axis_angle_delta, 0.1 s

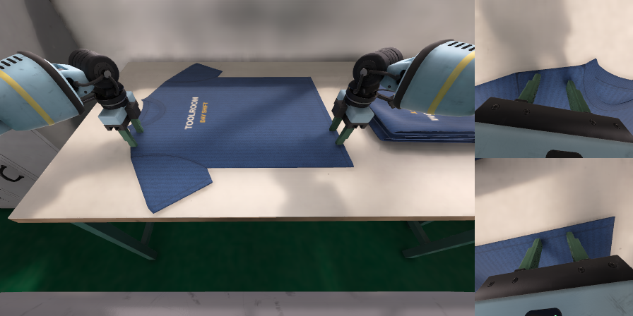R 625 -311 821, 0 0 -100, -100 0 0, 49. L 619 315 820, 0 0 -100, 100 1 0, 51. Base. Head 0 52. Camera 213 0 1227, 62 0 -79, 0 -100 0

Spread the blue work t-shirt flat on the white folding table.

right position: 0.0 0.0 -0.3
left position: 0.0 0.0 -0.2
base: 0.0 0.0 0.0
